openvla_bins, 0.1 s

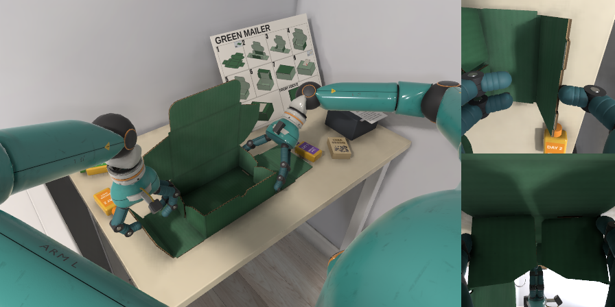R 70 43 870, -57 82 0, 69 48 -55, 126, tips 0 -76 144, 12 67 148, -12 75 146. L -165 139 694, 9 71 70, -77 50 -41, 42, tips 0 28 128, 12 -32 130, -12 -32 130. Base. Camera 617, 2 -77 -64

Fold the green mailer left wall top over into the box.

128 128 128 128 128 128 233 128 128 128 128 128 128 128 128 128 132 125 129 128 128 128 79 128 128 128 128 128 128 128 128 128 128 128 128
